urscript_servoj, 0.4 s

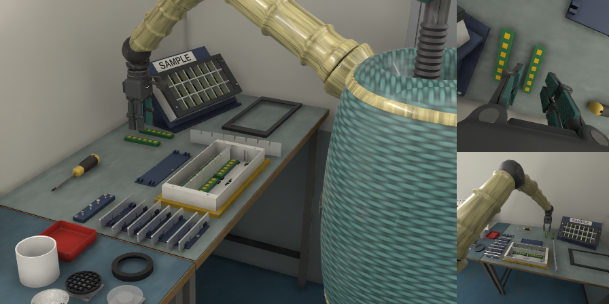R joints 123 21 -27 72 15 -52 -30, 792 -674 72, -1 0 -100, 19 98 0, 42. Torso joints 593. Base. Camera 185 1008 790, 17 -89 -42, -98 -20 2
servoj([2.1545, 0.3593, -0.4677, 1.2515, 0.2536, -0.9003, -0.5195])
rq_move(159)
set_torso([0.593])
set_base([0.000, 0.000, 0.0000])

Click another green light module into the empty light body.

servoj([2.1541, 0.3604, -0.4647, 1.2584, 0.2571, -0.8861, -0.5197])
set_base([0.000, 0.000, 0.0003])
